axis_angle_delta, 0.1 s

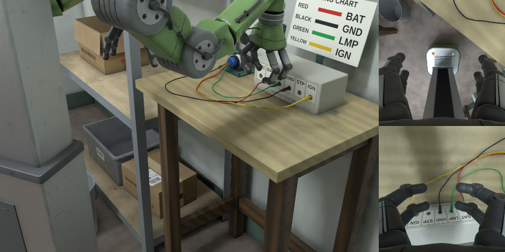R 457 -319 953, 7 9 -99, 53 84 11, 46, tips 19 -31 131, 18 31 131, -18 31 131, -18 -31 131. L 388 24 987, 0 0 -100, 0 -100 0, 126, tips 18 74 147, 18 -74 147, -18 -74 147, -18 74 147. Base. Camera -565 -554 1376, 80 35 -48, 39 -92 -1

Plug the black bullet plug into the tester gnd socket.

right position: -3.1 2.0 1.4; rotation: -0.74 0.67 0.01 3.6; gripper: 4.6; thumb: 0.0 0.0 0.0; index: 0.0 0.0 0.0; middle: 0.0 0.0 0.0; ring: 0.0 0.0 0.0
left position: 0.0 0.0 0.0
base: 0.0 0.0 0.0
